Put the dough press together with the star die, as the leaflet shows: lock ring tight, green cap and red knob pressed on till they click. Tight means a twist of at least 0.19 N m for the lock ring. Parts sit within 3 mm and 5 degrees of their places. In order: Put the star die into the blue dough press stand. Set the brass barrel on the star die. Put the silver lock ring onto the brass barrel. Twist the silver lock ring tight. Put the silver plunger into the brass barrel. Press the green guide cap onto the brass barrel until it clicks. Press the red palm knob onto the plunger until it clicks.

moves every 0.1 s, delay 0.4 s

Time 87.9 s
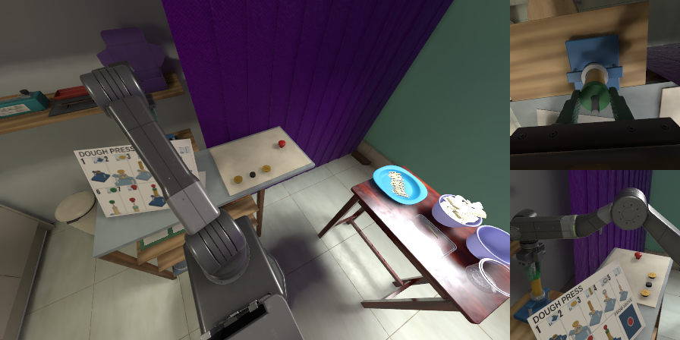C551 R374630428500600500592500539043e420551350

R502499500
R502497500
hold
hold
R501496499
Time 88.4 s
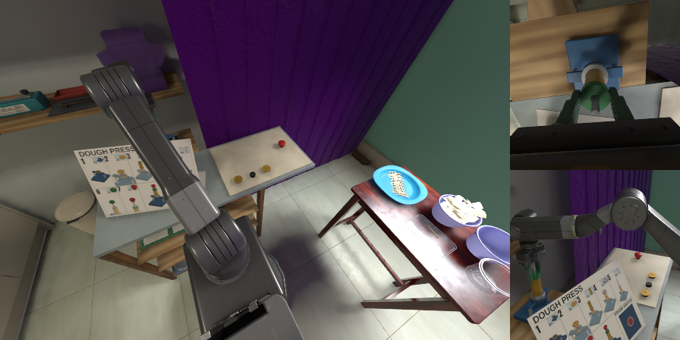C551 R374630428500600500592500539043e420551350

hold
hold
R502498500500500500520
hold
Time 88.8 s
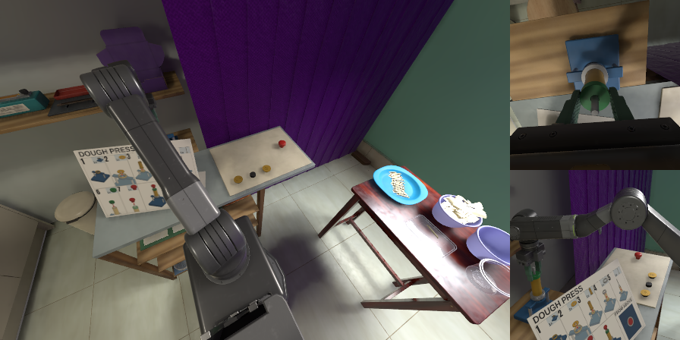C551 R374630427500600500592501539043e421550349

hold
R501499499
hold
hold
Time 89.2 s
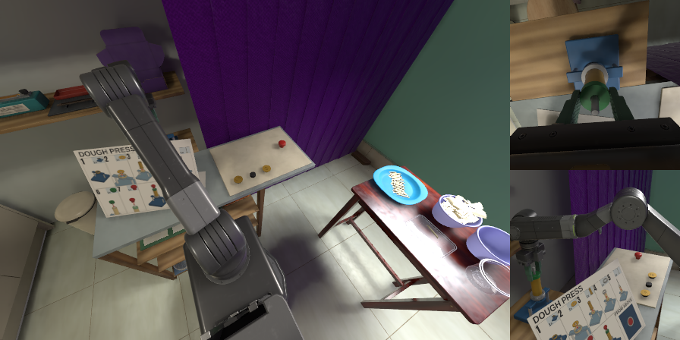C551 R374630427500600500592500539043e421550349

hold
hold
R505483495
R510468490
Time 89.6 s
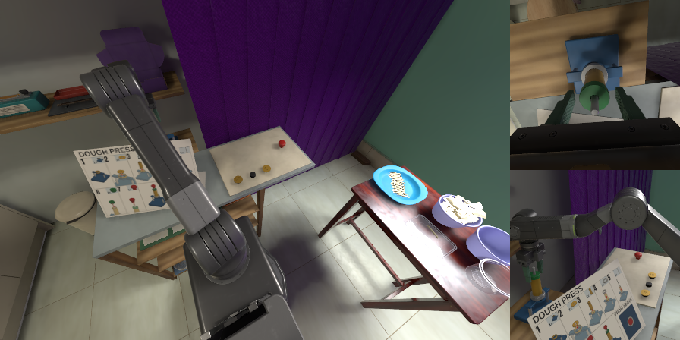C551 R374630427500600500592500539063e421550349

R521464481
R532473474
R540483472
R545493474
R548501477
